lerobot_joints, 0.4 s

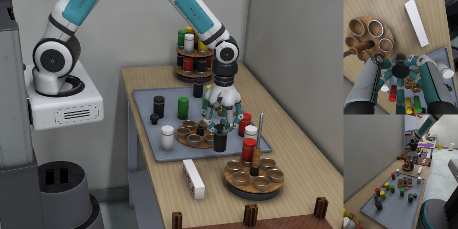R joints 22 25 114 0 40 -110, 511 -181 161, 2 -1 -100, 3 100 -1, 35, tips 0 -25 146, 24 -8 145, 15 21 145, -15 21 145, -24 -8 145. Torso joints 719. Base. Camera -131 -1327 873, 34 82 -46, 93 -37 3
{"j1.pos": 21.9, "j2.pos": 24.7, "j3.pos": 114.0, "j4.pos": -0.2, "j5.pos": 40.0, "j6.pos": -110.2, "grip.pos": 22, "thumb_x.pos": 0.0, "thumb_y.pos": -25.2, "thumb_z.pos": 145.8, "index_x.pos": 24.2, "index_y.pos": -8.1, "index_z.pos": 145.0, "middle_x.pos": 15.3, "middle_y.pos": 20.7, "middle_z.pos": 145.2, "ring_x.pos": -15.2, "ring_y.pos": 20.8, "ring_z.pos": 145.4, "little_x.pos": -24.3, "little_y.pos": -7.7, "little_z.pos": 145.3, "t1.pos": 719.2, "forward.pos": 0.0, "left.pos": 0.0, "turn_left.pos": 0.0}

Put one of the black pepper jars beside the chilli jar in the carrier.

{"j1.pos": 26.7, "j2.pos": 30.3, "j3.pos": 105.9, "j4.pos": -0.5, "j5.pos": 41.9, "j6.pos": -115.8, "grip.pos": 13, "thumb_x.pos": 0.0, "thumb_y.pos": -11.7, "thumb_z.pos": 139.5, "index_x.pos": 8.0, "index_y.pos": -2.6, "index_z.pos": 136.6, "middle_x.pos": 4.1, "middle_y.pos": 5.2, "middle_z.pos": 136.0, "ring_x.pos": -4.4, "ring_y.pos": 5.4, "ring_z.pos": 136.2, "little_x.pos": -7.0, "little_y.pos": -2.3, "little_z.pos": 136.2, "t1.pos": 719.3, "forward.pos": -0.1, "left.pos": 0.1, "turn_left.pos": 0.0}
